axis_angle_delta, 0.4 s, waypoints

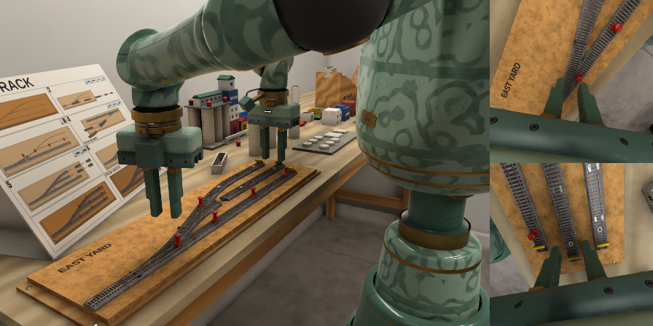R 274 -225 39, 0 0 -100, 78 -63 0, 30. L 495 101 69, 0 0 -100, -94 33 0, 21. Base. Camera 434 662 318, -10 -94 -31, -99 11 -3

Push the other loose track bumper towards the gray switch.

right position: -0.1 0.0 -2.4; rotation: 0.76 -0.64 -0.07 0.4
left position: 0.0 0.0 0.0
base: 0.0 0.0 0.0
